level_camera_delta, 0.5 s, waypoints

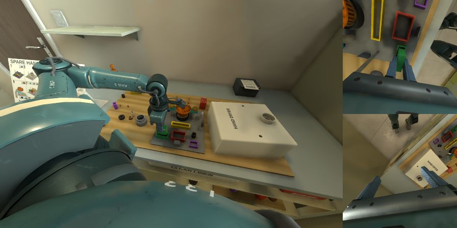R 347 50 92, 0 100 0, -74 0 67, 110. L -44 393 333, 0 100 0, -20 0 -98, 16. Base. Head 42 43. Camera 484, 0 68 73, 100 0 0

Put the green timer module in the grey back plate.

L501515500500500500492 B500500500 E500500
